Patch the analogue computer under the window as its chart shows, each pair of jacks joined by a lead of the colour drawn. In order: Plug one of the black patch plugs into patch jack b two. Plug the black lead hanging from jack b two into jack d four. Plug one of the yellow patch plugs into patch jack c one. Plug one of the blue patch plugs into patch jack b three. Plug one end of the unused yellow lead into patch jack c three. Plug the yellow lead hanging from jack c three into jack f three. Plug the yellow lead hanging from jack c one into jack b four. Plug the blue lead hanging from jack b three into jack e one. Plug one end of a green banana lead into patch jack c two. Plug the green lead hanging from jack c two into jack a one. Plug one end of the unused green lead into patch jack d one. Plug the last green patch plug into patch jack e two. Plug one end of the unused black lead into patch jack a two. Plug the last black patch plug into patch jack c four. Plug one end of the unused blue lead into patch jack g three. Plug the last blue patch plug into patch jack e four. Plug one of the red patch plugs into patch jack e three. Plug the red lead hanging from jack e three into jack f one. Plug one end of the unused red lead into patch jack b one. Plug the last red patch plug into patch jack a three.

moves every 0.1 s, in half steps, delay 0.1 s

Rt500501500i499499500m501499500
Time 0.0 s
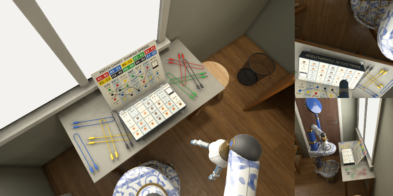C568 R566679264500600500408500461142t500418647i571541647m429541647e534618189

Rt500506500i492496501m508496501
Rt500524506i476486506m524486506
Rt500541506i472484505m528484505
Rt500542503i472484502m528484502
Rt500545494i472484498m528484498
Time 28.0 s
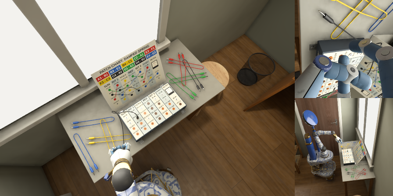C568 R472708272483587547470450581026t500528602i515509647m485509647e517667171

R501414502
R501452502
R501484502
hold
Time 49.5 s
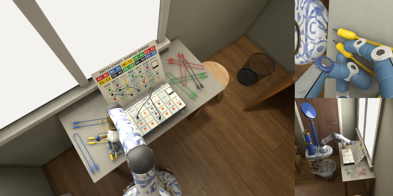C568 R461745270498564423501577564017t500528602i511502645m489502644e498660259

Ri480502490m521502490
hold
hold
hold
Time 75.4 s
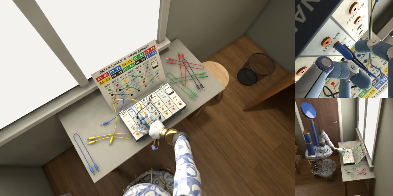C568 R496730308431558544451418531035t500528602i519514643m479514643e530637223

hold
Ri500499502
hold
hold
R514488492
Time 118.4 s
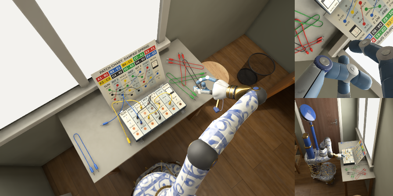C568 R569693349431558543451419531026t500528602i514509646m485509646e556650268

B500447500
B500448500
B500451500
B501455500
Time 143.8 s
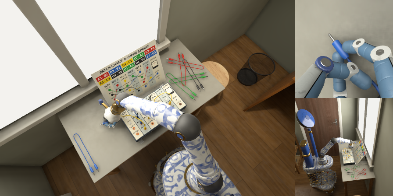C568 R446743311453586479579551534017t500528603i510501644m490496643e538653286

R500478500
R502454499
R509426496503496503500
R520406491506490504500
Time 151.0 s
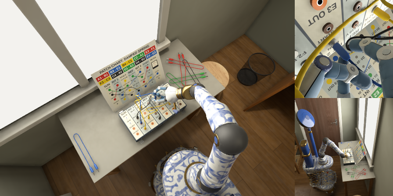C568 R515729344424564513437423511026t500528602i515509647m485509646e568637273

R505486498
R507482497
R506484499
R504490498
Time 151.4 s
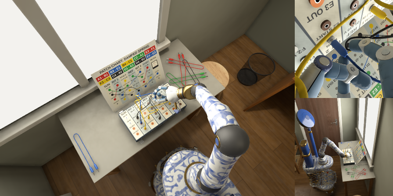C568 R516726344424564513437423511026t500528602i515508647m485509646e568637271

R502496499
hold
hold
Ri492496500m510495499
Ri481490490m518490491
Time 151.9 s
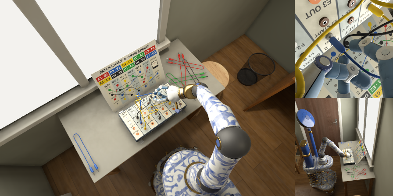C568 R516725344424564513437423511026t500528602i515508647m485509646e569636270

hold
Ri486492488m516490487
Ri480490483m522488482
Ri478490482m522489483
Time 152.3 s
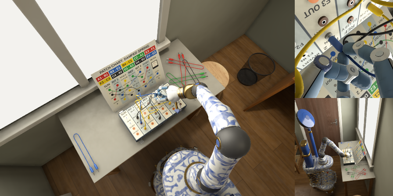C568 R516725344424564513437423511013t500528602i507502643m493502643e569636270

Ri478492484m521491484
hold
Rm520492485
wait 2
R504510498
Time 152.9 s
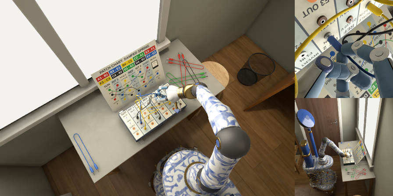C568 R516724344424564513437423511011t500528602i506501643m493501642e569636270

R504516498
R504522498
R504526498
R502530499
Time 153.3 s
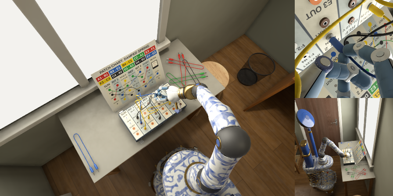C568 R516725344424563513438423510013t500528602i506505643m493505642e569636271

R500534500
hold
R499522498
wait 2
Ri508505498m492504498
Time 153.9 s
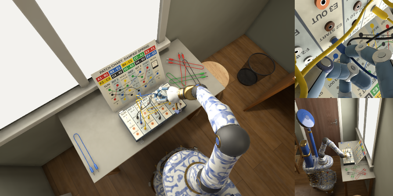C568 R517727344424563514438422510016t500528602i506508643m493507643e569637272

Ri511506498m489506498
Ri512505498m488505498
Ri512505499m487506498
Ri503499503m498500503
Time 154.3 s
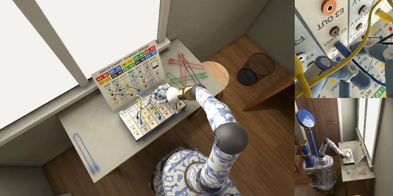C568 R517730344424564513437423511034t500528602i518514641m481514640e568638273

Ri497496504m505496504
Ri494494503m509493503
Ri496496502m505496503
Ri498498502
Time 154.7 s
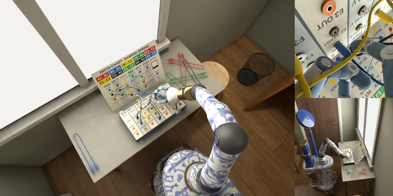C568 R517730344424564513437423511027t500528602i515510645m485510644e568637273

Rm500499502
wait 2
R516488497
R532470494
R541438493
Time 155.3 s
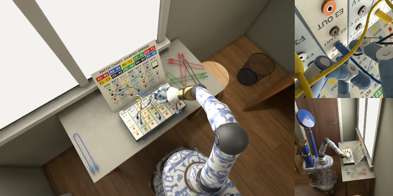C568 R518729344424564513437423511026t500528602i515509647m485509646e569637273

R541410493
R528388494
R513380499
R503396501
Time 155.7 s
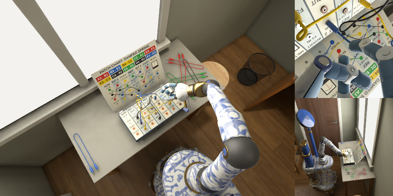C568 R526707342424564514437423511026t500528602i515509647m485509646e572632258

R498418501
R498454501
R500486500
hold
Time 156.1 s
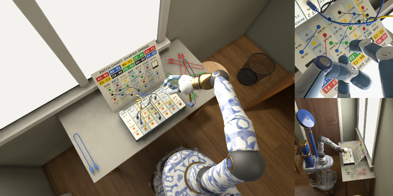C568 R526693342424564513437423511026t500528602i515509647m485509646e573632255

hold
R498500501
R498492501e501492502
R500480500e502480499
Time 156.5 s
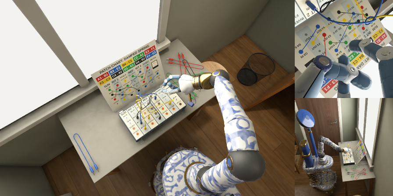C568 R526692342424564513437423511026t500528602i515509647m485509646e573631255

R502468499e500468500
R500456500e500460500
R500448500e501458497
R500454500e500460500
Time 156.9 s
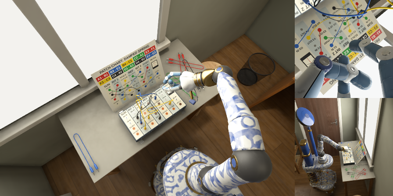C568 R526683342424564513437423511026t500528602i515509647m485509646e573623255

R500458500e500460500
R500458500e500460500
R500460500e500460500
R500462500e501460502
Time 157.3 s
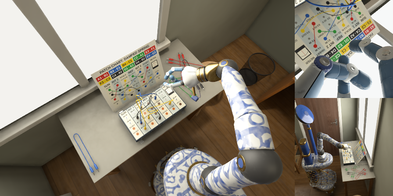C568 R526673342424564513437423511026t500528602i515509647m485509646e573614255

R500462500e501460502
R500462500e500460500
R500462500e498460501
R500462500e498460501
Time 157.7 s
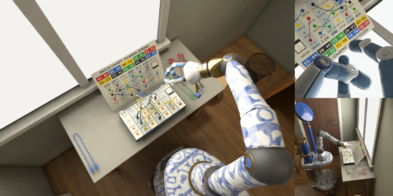C568 R526666342424564513437423511026t500528602i515509647m485509646e573608255

R500470500e499460503
R500482500e502472504
hold
hold
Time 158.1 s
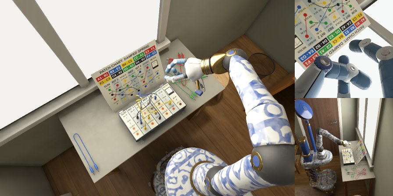C568 R526660342424564513437423511026t500528602i515509647m485509646e573599255

hold
R500498500
hold
B500498500
B500492500
